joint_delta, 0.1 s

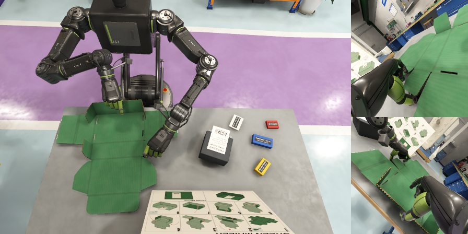R joints 80 18 -67 112 46 -96 65, 472 27 887, 11 4 -99, 95 28 12, 48, tips 15 4 122, 15 91 125, 7 44 74, -10 40 65, -21 39 58. L joints 76 44 -75 75 91 -36 -14, 665 184 815, 27 -21 -94, -74 57 -35, 29, tips 15 -16 107, 16 -77 108, 6 -43 74, -10 -40 66, -22 -39 60. Torso joints 249. Base. Camera 928 278 1657, -46 0 -89, -2 100 2

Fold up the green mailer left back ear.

R502530525457560573374501t500499502i500500501m500500501r500500501l500500502 L500500500500500500500499t500500500i500500500m500500500r500500501l500501500 B500500500
